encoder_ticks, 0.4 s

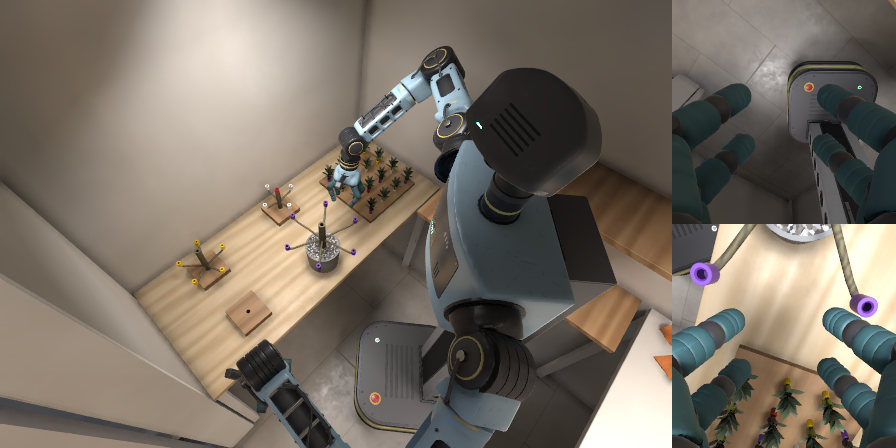R joints 46 91 -85 115 81 -47 41, 327 -375 223, 5 17 -98, 96 -29 0, 46, tips 18 -31 131, 19 31 131, -19 31 131, -19 -31 131. L joints 31 49 -41 110 56 -99 132, 430 244 294, 0 0 -100, 0 -100 0, 39, tips 19 27 131, 19 -28 131, -19 -28 131, -19 28 131. Torso joints 871. Base. Camera 289 386 1201, 5 -55 -83, -99 -10 1
2575,3080,1075,3353,2974,1509,2512,46,18,-31,131,19,31,131,-19,31,131,-19,-31,131,2398,2602,1582,3297,2691,921,3551,39,19,27,131,19,-28,131,-19,-28,131,-19,28,131,871,0,0,2048

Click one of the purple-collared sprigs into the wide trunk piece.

2516,3091,1042,3299,2770,1458,2597,46,18,-31,131,19,31,131,-19,31,131,-19,-31,131,2399,2602,1582,3297,2690,921,3551,39,19,28,131,19,-28,132,-19,-28,132,-19,28,131,871,0,0,2048
